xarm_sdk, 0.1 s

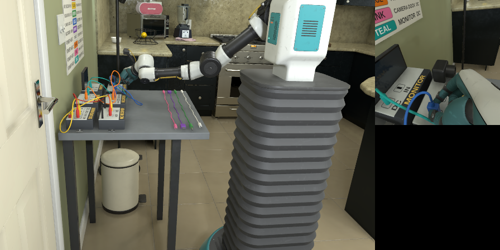R 661 -505 924, 69 -3 -73, -1 -100 3, 0, tips 15 37 123, 16 57 125, 7 45 63, -10 43 56, -22 42 51. Base. Camera 589 1214 1338, -17 -92 -34, -99 16 6
arm.set_servo_cartesian([660.6, -505.2, 924.2, 177.3, -43.4, 1.4])
arm.set_gripper_position(0)
arm.move_thumb(15.0, 37.1, 123.3)
arm.move_index(15.9, 57.5, 125.1)
arm.move_middle(6.7, 45.1, 63.0)
arm.move_ring(-10.4, 42.8, 55.7)
arm.move_little(-21.9, 41.9, 50.7)
base.move(0.0, 0.0, 0.0)

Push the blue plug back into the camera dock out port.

arm.set_servo_cartesian([658.8, -505.4, 918.0, 177.5, -43.2, 1.2])
arm.move_thumb(20.0, 71.8, 105.2)
arm.move_index(23.9, 21.5, 104.1)
arm.move_middle(6.7, 45.2, 62.9)
arm.move_ring(-10.2, 42.6, 55.7)
arm.move_little(-21.5, 41.7, 51.1)
base.move(0.0, -0.1, 0.0)
